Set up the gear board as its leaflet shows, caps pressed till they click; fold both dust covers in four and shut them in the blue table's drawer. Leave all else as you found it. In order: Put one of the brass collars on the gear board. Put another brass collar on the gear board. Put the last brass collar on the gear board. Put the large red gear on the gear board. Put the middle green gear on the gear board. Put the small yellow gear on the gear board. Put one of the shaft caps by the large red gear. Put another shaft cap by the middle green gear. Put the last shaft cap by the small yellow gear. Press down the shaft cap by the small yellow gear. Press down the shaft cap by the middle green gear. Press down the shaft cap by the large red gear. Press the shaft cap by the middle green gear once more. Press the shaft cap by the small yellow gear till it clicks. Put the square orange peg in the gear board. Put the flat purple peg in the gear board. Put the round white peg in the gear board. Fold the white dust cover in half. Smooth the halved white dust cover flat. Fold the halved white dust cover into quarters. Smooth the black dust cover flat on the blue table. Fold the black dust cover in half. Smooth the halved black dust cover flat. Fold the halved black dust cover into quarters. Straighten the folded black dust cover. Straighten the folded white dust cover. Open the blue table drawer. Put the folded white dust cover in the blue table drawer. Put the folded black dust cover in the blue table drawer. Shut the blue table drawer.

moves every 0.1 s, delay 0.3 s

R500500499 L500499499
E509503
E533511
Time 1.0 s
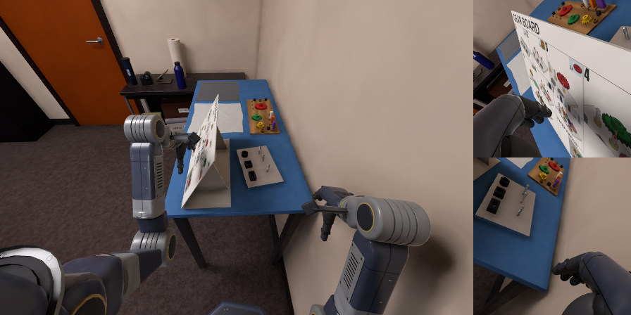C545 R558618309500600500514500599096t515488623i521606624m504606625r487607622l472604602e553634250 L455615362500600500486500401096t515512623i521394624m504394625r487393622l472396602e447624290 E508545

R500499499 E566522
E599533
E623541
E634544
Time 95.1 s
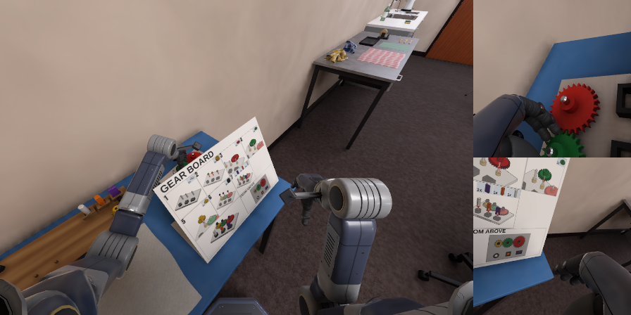C546 R545617317500600500500500600096t515488623i521606624m504606625r487607622l472604602e549634258 L441646380500600499517499402041t515481625i524425625m506425625r490460566l478461560e425619283 E500546

L474483474500504500500e485505483
L468492469500505500500
L466495468500506500500
L466497467500506500500
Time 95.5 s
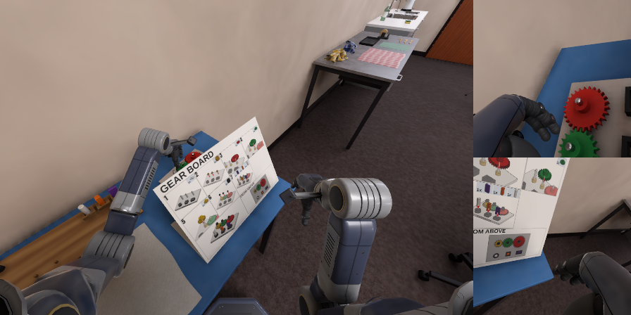C546 R545617317500600500500500600096t515488623i521606624m504606625r487607622l472604602e549634258 L436636374500600500515500401041t515481625i524425625m506425625r490460566l478461560e421620279 E500546

L466497467500506500500
L467498467500507500500
L467499468500507500500
L467500467499508500500
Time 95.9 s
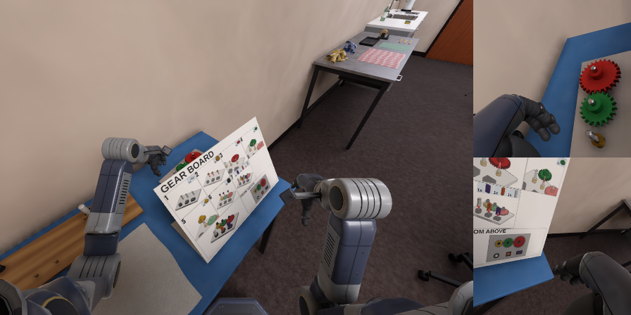C546 R545617317500600500500500600096t515488623i521606624m504606625r487607622l472604602e549634258 L421634361500600501506501400041t515481625i524425625m506425625r490460566l478461560e418625267 E500546

L467501467499509500500
L467502467500509500500
L467503467500509500500
L472510470499507500500
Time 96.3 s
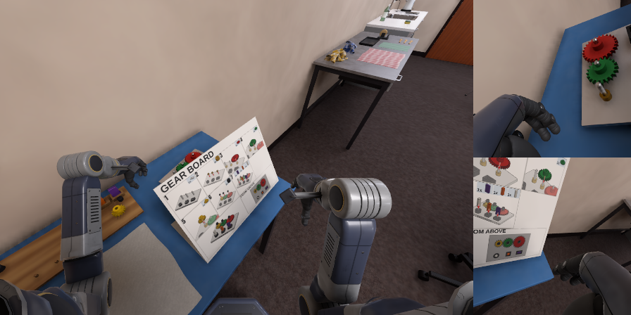C546 R545617317500600500500500600096t515488623i521606624m504606625r487607622l472604602e549634258 L406634346500600501495501400041t515481625i524425625m506425625r490460566l478461560e417627258 E500546

L478519475499504500500
L486522483
L494518491e505504491
L499511497
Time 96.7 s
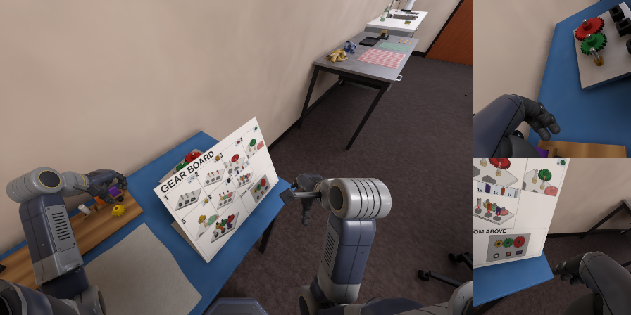C546 R545617317500600500500500600096t515488623i521606624m504606625r487607622l472604602e549634258 L393638333500600501483501401041t515481625i524425625m506425625r490460566l478461560e417629251 E500546

hold
hold
hold
L500505499500501500500
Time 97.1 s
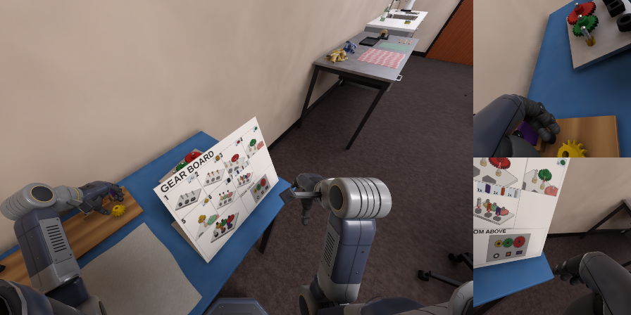C546 R545617317500600500500500600096t515488623i521606624m504606625r487607622l472604602e549634258 L390645330500600500483500402041t515481625i524425625m506425625r490460566l478461560e419630248 E500546

L501511499500503500500
L501513500500503500500
L501512500500503501500
L501507499
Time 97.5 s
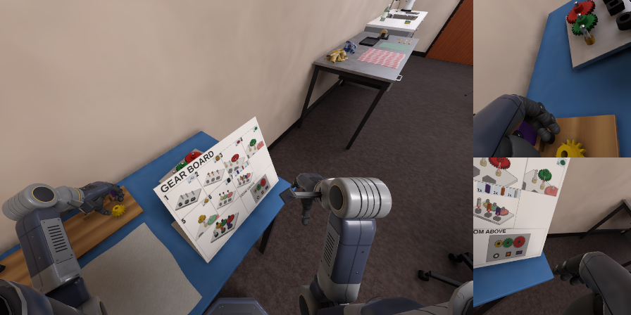C546 R545617317500600500500500600096t515488623i521606624m504606625r487607622l472604602e549634258 L390647330500600500481500402041t515481625i524425625m506425625r490460566l478461560e420630248 E500546

hold
hold
hold
Lt500494500i500504500m500505500
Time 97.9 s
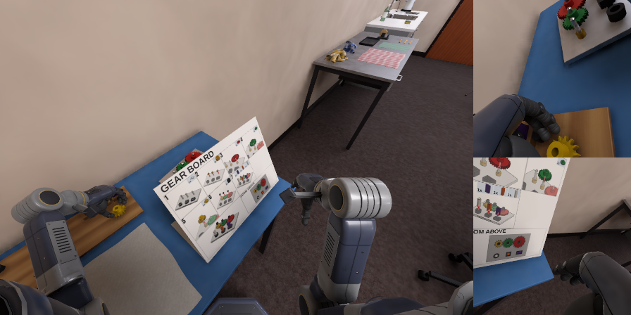C546 R545617317500600500500500600096t515488623i521606624m504606625r487607622l472604602e549634258 L390651330499600500478500402041t515481625i524425625m506425625r490460566l478461560e421631248 E500546

hold
Lt500494500i500505500m500505500
Lt500495500i500504500m500505500
Lt500495500i500504500m500505500
Lt500495500i500504500m500505500
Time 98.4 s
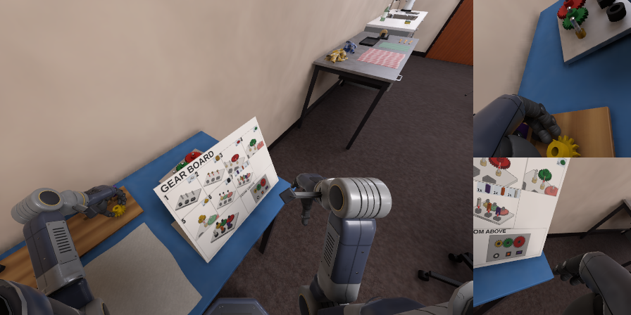C546 R545617317500600500500500600096t515488623i521606624m504606625r487607622l472604602e549634258 L390651330499600500478500402031t515475625i524429625m506430625r490460566l478461560e421631248 E500546

Lt500495500i500504500m500505500
Lt500495500i500504500m500505500
Lt500500499i500505500m500500499
Lt500497499i500501500m500502499
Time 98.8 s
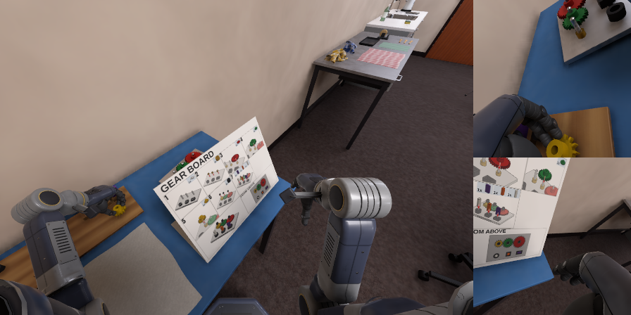C546 R545617317500600500500500600096t515488623i521606624m504606625r487607622l472604602e549634258 L390651330499600500478500402020t515470625i524435625m506436626r490460566l478461560e421631248 E500546

Lt501488497i499503499m500505498r500500499l501500499
Lt502482495i499505498m500508497r500500497l501500497
Li499506498
Lt501485495m500508497r500500497l501500497
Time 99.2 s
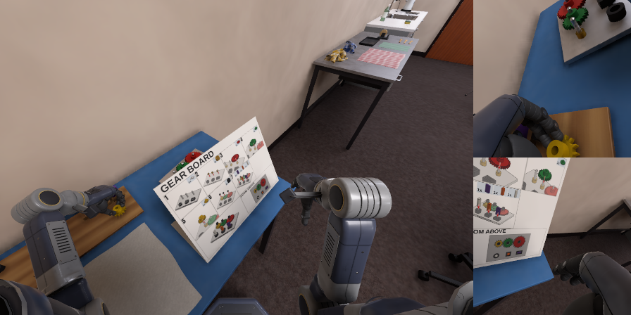C546 R545617317500600500500500600096t515488623i521606624m504606625r487607622l472604602e549634258 L390651330499600500478500402018t515469625i524436626m506437625r490460566l479461560e421631248 E500546

Li499507498r500500497
Lt501486496r500500497l500500498
hold
L501496499r500500497l500500498
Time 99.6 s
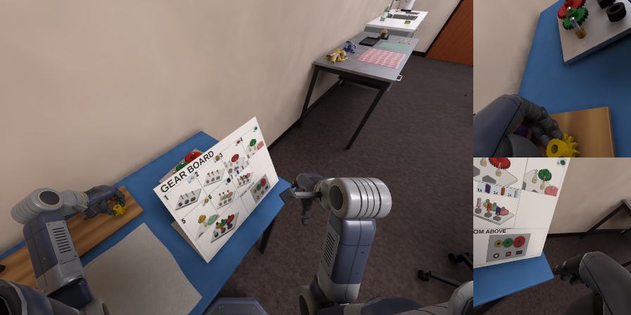C546 R545617317500600500500500600096t515488623i521606624m504606625r487607622l472604602e549634258 L390651330499600500478500402016t515468624i524436625m506437625r490460562l479461556e421631248 E500546

L500489499
L501478500r500499498l500499498
L504466501
L512464506500496500500
L523473515500490499500r499499499l500499499
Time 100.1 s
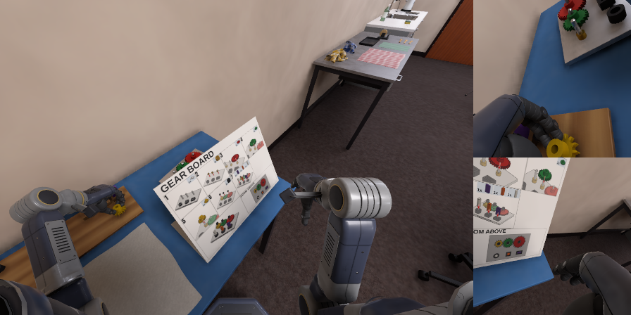C546 R545617317500600500500500600096t515488623i521606624m504606625r487607622l472604602e549634258 L390648330499600500478500402016t515468624i524436625m506437625r491460558l479461553e419630249 E500546

L530484522500486499500
L531489525500484500500r500499499l500499499
L531492525500483500500r500499499
L531494526500483500500
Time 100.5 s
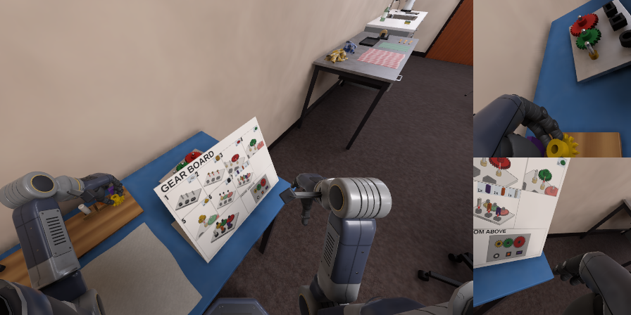C546 R545617317500600500500500600096t515488623i521606624m504606625r487607622l472604602e549634258 L397635335500600500488500401016t515468624i524436625m506437625r490459557l478459552e417628254 E500546

L532496527500483500500t501484495i499508498m500509497r500499499
L534497528501483500500t501482494i498509497e502493522
L536497528501484500500t501486496i499507498m500508497
L536498529500486500500t501484495
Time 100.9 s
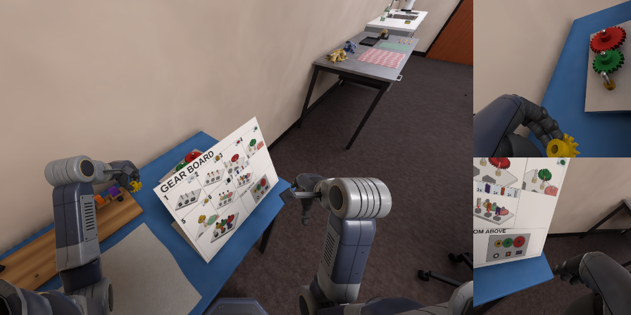C546 R545617317500600500500500600096t515488623i521606624m504606625r487607622l472604602e549634258 L410632347500600499513499401016t515468624i524436625m506437625r490458556l478458551e419627262 E500546

L536502529500488500500t501486496
L534505528501490500500
L527508521501493500500
L514511510
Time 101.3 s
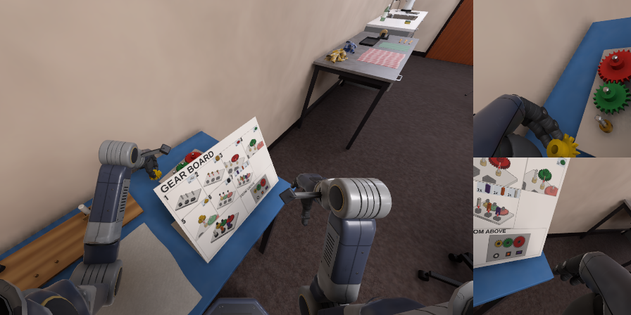C546 R545617317500600500500500600096t515488623i521606624m504606625r487607622l472604602e549634258 L426632360500600499535499406016t515468624i524437625m506437626r490457556l478458551e421623274 E500546

L505509502
L501504499
Li498506498
L500500499
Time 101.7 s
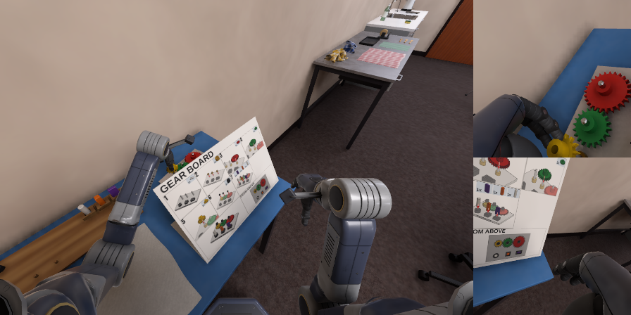C546 R545617317500600500500500600096t515488623i521606624m504606625r487607622l472604602e549634258 L435636368500600500543500410016t515468625i524437625m506437626r490457556l478458551e424622278 E500546

hold
L500499499500499500500
L499500499500497500500
L499501499500497500500
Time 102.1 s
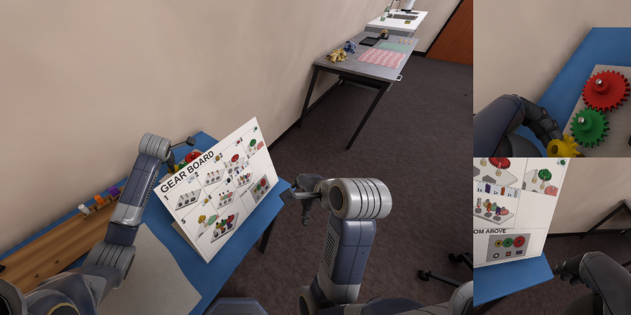C546 R545617317500600500500500600096t515488623i521606624m504606625r487607622l472604602e549634258 L435637368500600500543500410017t515468625i524436625m506437626r490457556l478458551e424622278 E500546

L500503499
L501505499
L501505499
L500505499
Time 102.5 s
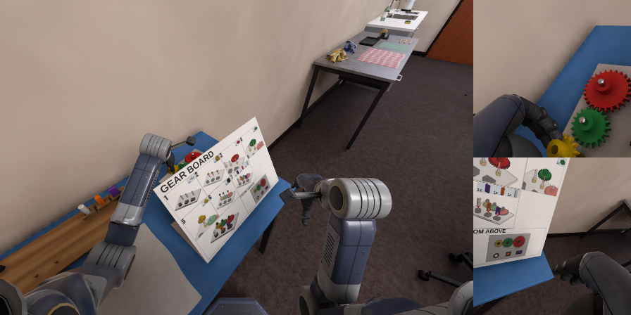C546 R545617317500600500500500600096t515488623i521606624m504606625r487607622l472604602e549634258 L434637368500600500546500411017t515468625i524436625m506437626r490457556l478458551e425622278 E500546

L501506499t502483495i499508498
L501506499
L501506499
L501505498t501484495
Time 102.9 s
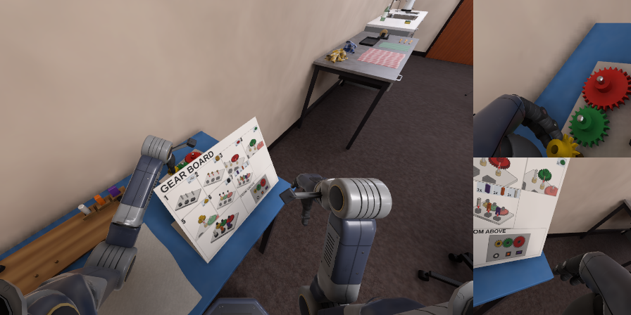C546 R545617317500600500500500600096t515488623i521606624m504606625r487607622l472604602e549634258 L434640368500600500546500411016t515468625i524436625m506437625r490457556l478458551e425623277 E500546

L501504499
L501504499t501483494m499509496
L501503499t502482494i498509497m499510496
hold
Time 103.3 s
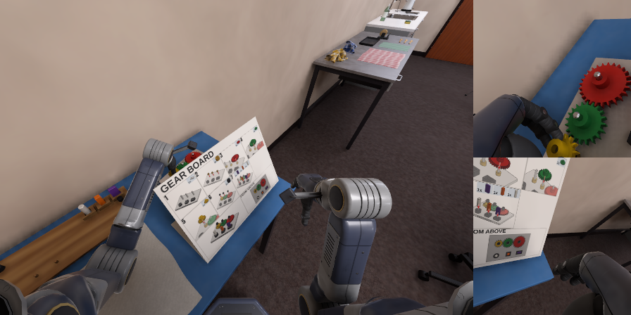C546 R545617317500600500500500600096t515488623i521606624m504606625r487607622l472604602e549634258 L435643368500600500546500411016t515468624i524436625m506437626r490457556l478458551e426624275 E500546

L500500499t502486495i499508497m500508497
Lt501487496i499507498
hold
Lt501486496
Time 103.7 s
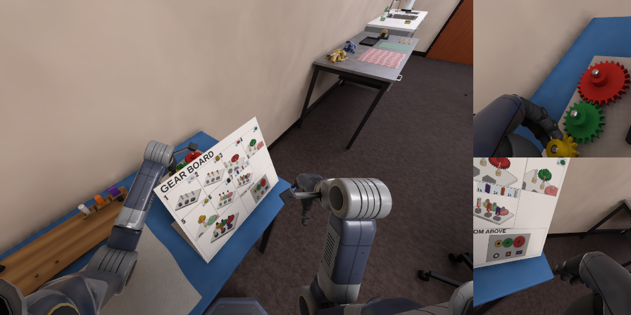C546 R545617317500600500500500600096t515488623i521606624m504606625r487607622l472604602e549634258 L435644368500600500546500411016t515468624i524436625m505437625r490457556l478458551e426624275 E500546

hold
L501500499
L501501499
L501503499
L500504499
L500504498
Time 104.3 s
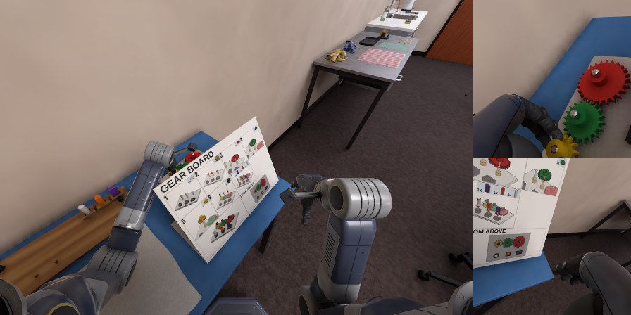C546 R545617317500600500500500600096t515488623i521606624m504606625r487607622l472604602e549634258 L435644368500600500546500411016t515468624i524436625m505437625r490457556l478458551e426624275 E500546

L500503498
L501502499
hold
hold
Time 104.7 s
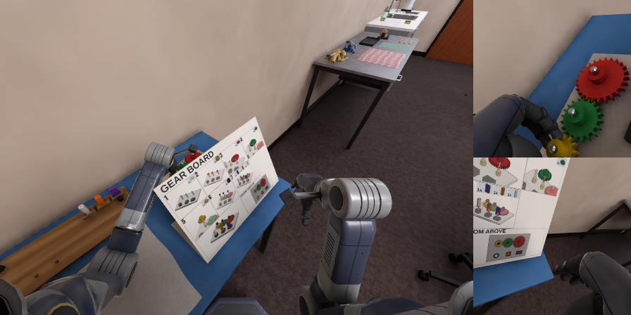C546 R545617317500600500500500600096t515488623i521606624m504606625r487607622l472604602e549634258 L434646368500600500546500411016t515468624i524436625m505437625r490457556l478458551e426625274 E500546

hold
Lt500493498i499504499m500504499
Lt500501500i500501500m500501500
Lt500501500i500498500m500499500
Lt500502500i500497500m500497500
Lt500503500i500496500m500496500
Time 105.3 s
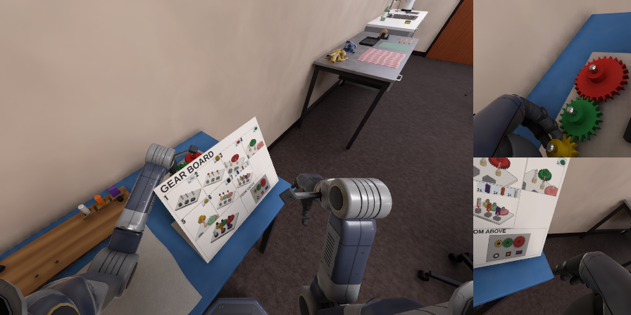C546 R545617317500600500500500600096t515488623i521606624m504606625r487607622l472604602e549634258 L435647368500600500546500411017t515468624i523436625m505437626r490457556l478458551e426625274 E500546

L500500499t500509500i500493500m500492500r500501502l500501501
Lt500509500r500503503l500501504
Lm501496500r500502506l500501503
L500499499r500501504l501501505
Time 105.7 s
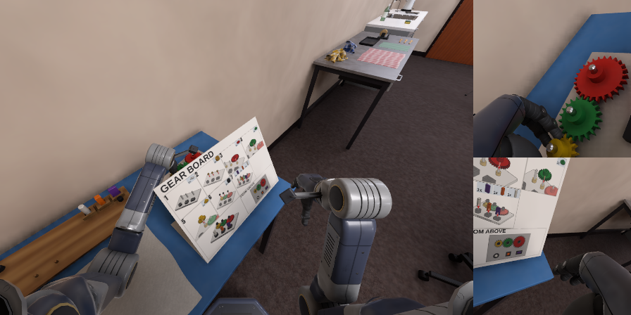C546 R545617317500600500500500600096t515488623i521606624m504606625r487607622l472604602e549634258 L435647368500600500546500411028t515473625i524430625m505431626r490458556l478459551e426625274 E500546

Lr500500503
Lr500500502l501501504
Lr500500502l500500502
Lr500500502
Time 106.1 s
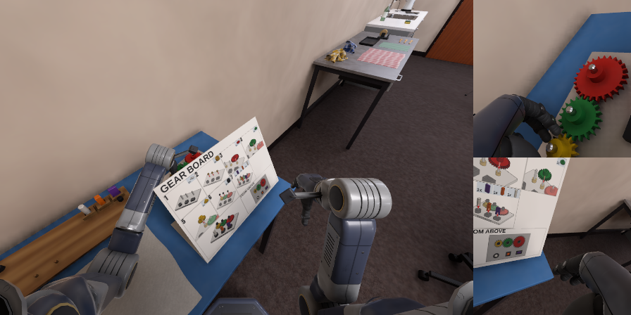C546 R545617317500600500500500600096t515488623i521606624m504606625r487607622l472604602e549634258 L435647368500600500546500411037t515479625i524427625m506427626r490460562l479460556e426625274 E500546

Lr500500502l500500501
hold
L500496499t501497500i500501500m500502499
L500489499t501492499i500504500m500505499r500499499l500500499
L497480496t500497500i500501500m500502500r500500501l501500500e493495505
L491473489t500501500i500501500
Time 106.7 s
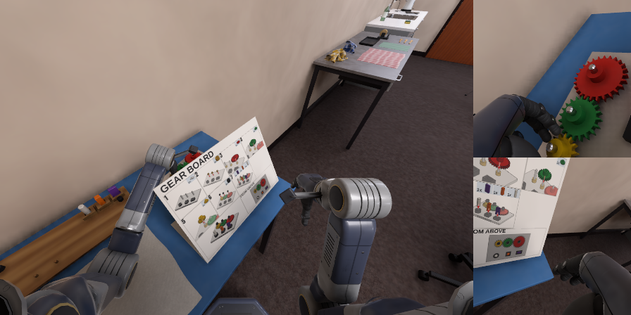C546 R545617317500600500500500600096t515488623i521606624m504606625r487607622l472604602e549634258 L435647368500600500546500411038t515480625i524427625m506427626r490460565l479461560e426625274 E500546

L481474481500499500500
L472482474500498500500m500499500
L465490470500497500500
L463495469500497500500
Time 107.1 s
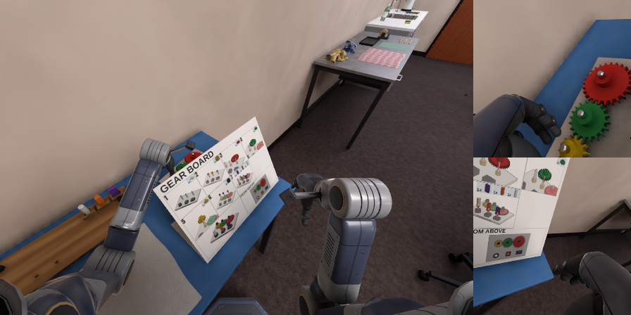C546 R545617317500600500500500600096t515488623i521606624m504606625r487607622l472604602e549634258 L432638365500600500546500411032t515476624i524429625m506430625r490460566l479461560e423624274 E500546

L463496468500497500500
L464497468
L464498467499498500500
L465498467499497500500
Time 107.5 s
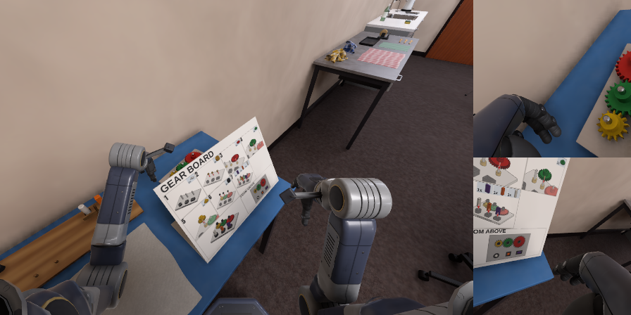C546 R545617317500600500500500600096t515488623i521606624m504606625r487607622l472604602e549634258 L416634352500600501550501413033t515477624i524429625m506429625r490460566l479461560e422628264 E500546

L466499466500497500500e501505480
L467499465500497500500
L468499464500497500500
L468500464
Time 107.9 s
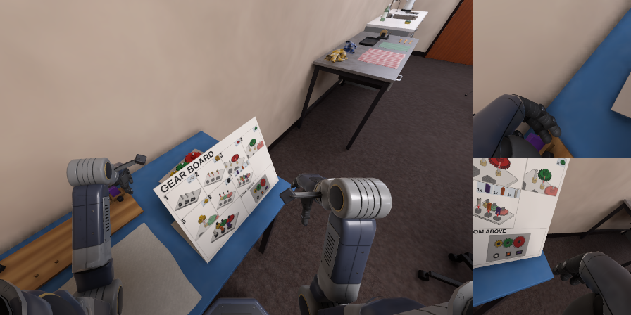C546 R545617317500600500500500600096t515488623i521606624m504606625r487607622l472604602e549634258 L401633338500600500553500415033t515477624i524429625m506429625r490460566l479461560e423631254 E500546

L468500464499498501500
L468500464499497501500
L468501463500497500500
L468501463500497500500
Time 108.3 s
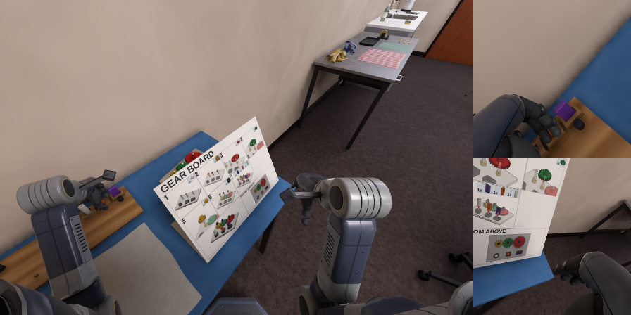C546 R545617317500600500500500600096t515488623i521606624m504606625r487607622l472604602e549634258 L386633323500600501556500417033t515477624i524429625m506429625r490460566l479461560e426633248 E500546

L468500463
L468500463500498500500
L468501463500497500500
L469501463500497500500
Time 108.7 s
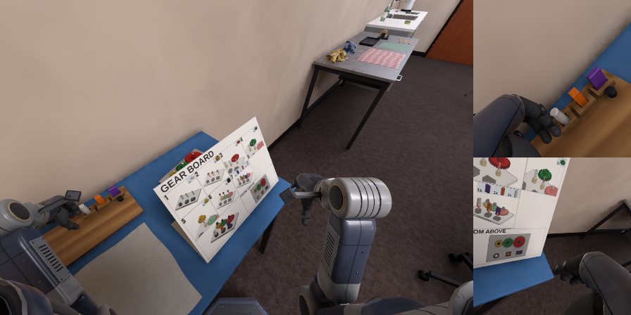C546 R545617317500600500500500600096t515488623i521606624m504606625r487607622l472604602e549634258 L372633307500600501559500419033t515477624i524429625m506429625r490460566l479461560e426633244 E500546

L469502463e489496491
L469502463499498500500
L469503463499497501500
L469504464500498501500
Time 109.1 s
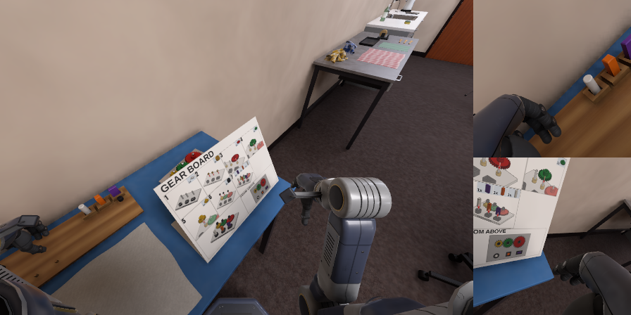C546 R545617317500600500500500600096t515488623i521606624m504606625r487607622l472604602e549634258 L358634291501600501562500422033t515477624i524429625m506429625r490460566l479461560e423632241 E500546

L473511468e492497499
L481522476500499500500e501501502
L490526485
L496521492
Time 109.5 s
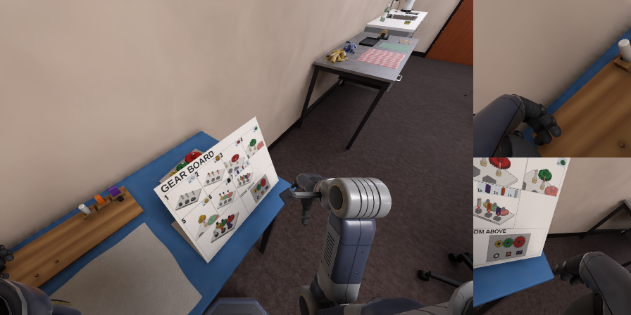C546 R545617318500600500500500600096t515488623i521606624m504606625r487607622l472604602e549634258 L344636275500600500564500423033t515477624i524429625m506429625r490460566l479461560e418630239 E500546

L499512496
hold
hold
hold
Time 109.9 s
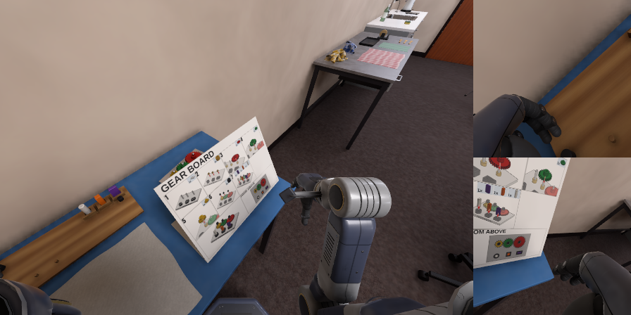C546 R545617318500600500500500600096t515488623i521606624m504606625r487607622l472604602e549634259 L339646270501600500565500424033t515477624i524429625m506429625r490460566l479461560e421631239 E500546

L501505500
L501511501
L501514501
L501512500
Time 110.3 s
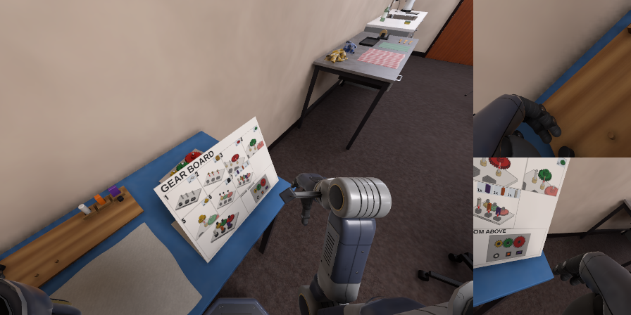C546 R545617318500600500500500600096t515488623i521606624m504606625r487607622l472604602e549634259 L339648269500600500565500424033t515477624i524429625m506429625r490460566l479461560e421631239 E500546

L501507499500500501500
hold
hold
hold
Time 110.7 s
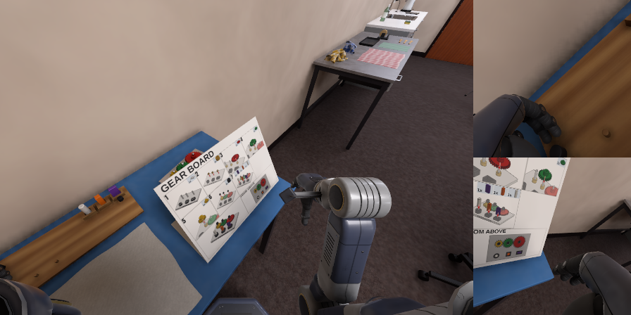C546 R545617318500600500500500600096t515488623i521606624m504606625r487607622l472604602e549634259 L339653270500600500565500424033t515477624i524429625m506429625r490460566l479461560e423632239 E500546

Lt500496500i500504500m500505500
Lt500495500i500505500
Lt500495500i500505500m500505500
Lt500496500i500505500m500505500
Lt500496500i500505500m500505500
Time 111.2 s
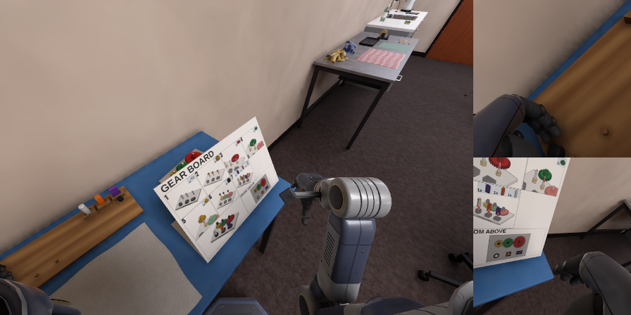C546 R545617318500600500500500600096t515488623i521606624m504606625r487607622l472604602e549634259 L339653270500600500565500424029t515475624i524432625m506432626r490460566l479461560e424632239 E500546

Lt500496500i500506500m500506500
Lt500496500i500506500m500506500
Lt499500500i500506500m500501500
Lt500501500i500506500m500500499
